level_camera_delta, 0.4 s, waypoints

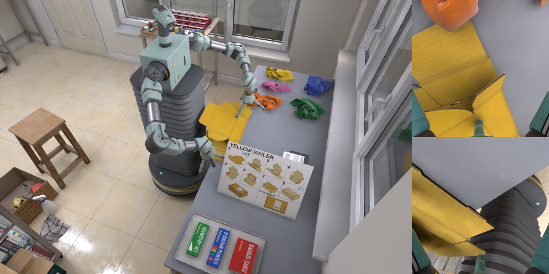R -3 1306 991, 18 94 31, -97 13 18, 142, tips 0 -109 127, 95 55 129, -95 55 129. L 252 1253 1365, 4 100 1, 97 -4 -22, 142, tips 0 109 127, 95 -55 129, -97 -59 126. Base. Camera 2036, -2 75 67, 100 3 0

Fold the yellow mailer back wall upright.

R495510501502499510500t500505504i499500500m500500500 L500519503512499492500t500501500i500500500m507511507 B500500500
